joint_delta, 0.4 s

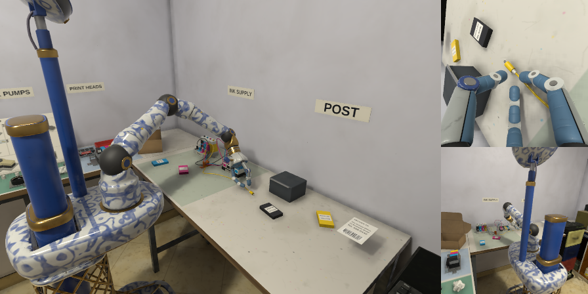R joints -28 59 -42 84 -11 55 -72, 569 -155 36, -12 -69 -71, 13 70 -70, 21, tips 0 -21 146, 15 9 147, -15 9 146. Torso joints 523. Base. Camera -145 -893 602, 57 74 -36, 79 -61 0

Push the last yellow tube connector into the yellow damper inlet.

R527516500493503488506499t500500500i500500500m499501500 B500500500
